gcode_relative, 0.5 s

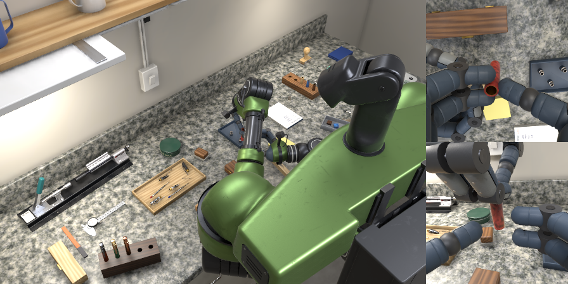R 580 -209 162, 93 37 1, 37 -93 1, 25, tips 0 -21 129, 12 21 130, -12 21 130. L 605 -200 179, 0 0 -100, 100 -9 0, 1, tips 0 9 129, 12 -10 131, -12 -8 130. Base. Camera -263 502 1206, 60 -40 -70, -56 -83 -1

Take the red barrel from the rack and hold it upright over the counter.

T1 G91 G1 X23.3 Y8.4 Z1.2 A-0.7 B-1.1 C0.0 S25.2
T2 G91 G1 X0.0 Y0.0 Z0.0 A0.0 B0.0 C0.0 S0.0
